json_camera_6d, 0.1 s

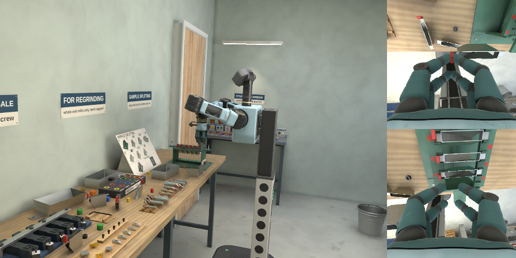R 51 84 2414, -2 97 24, 32 -22 92, 21, tips 18 -17 131, 19 20 131, -19 15 130, -19 -15 130. L 57 87 2200, -3 98 21, 28 -20 94, 0, tips 19 8 130, 19 -7 131, -19 -6 130, -19 4 130. Base. Camera 623, 5 -99 -14
{"right": {"position": [0.051, 0.084, 2.414], "rotation": [-0.946, -0.094, 0.310, 0.323, -0.222, 0.920], "gripper": 0.021, "thumb": [0.018, -0.017, 0.131], "index": [0.019, 0.020, 0.131], "middle": [-0.019, 0.015, 0.130], "ring": [-0.019, -0.015, 0.130]}, "left": {"position": [0.057, 0.087, 2.200], "rotation": [-0.961, -0.083, 0.266, 0.277, -0.198, 0.940], "gripper": 0.000, "thumb": [0.019, 0.008, 0.130], "index": [0.019, -0.007, 0.131], "middle": [-0.019, -0.006, 0.130], "ring": [-0.019, 0.004, 0.130]}, "base": [0.000, 0.000, 0.000]}

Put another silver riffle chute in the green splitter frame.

{"right": {"position": [0.086, 0.085, 2.471], "rotation": [-0.927, -0.096, 0.363, 0.375, -0.189, 0.908], "gripper": 0.022, "thumb": [0.018, -0.019, 0.131], "index": [0.019, 0.020, 0.131], "middle": [-0.019, 0.018, 0.131], "ring": [-0.019, -0.018, 0.131]}, "left": {"position": [0.064, 0.071, 2.262], "rotation": [-0.958, -0.087, 0.273, 0.285, -0.181, 0.941], "gripper": 0.000, "thumb": [0.019, -0.016, 0.116], "index": [0.019, 0.030, 0.103], "middle": [-0.019, 0.027, 0.105], "ring": [-0.019, -0.030, 0.104]}, "base": [0.000, 0.000, 0.000]}
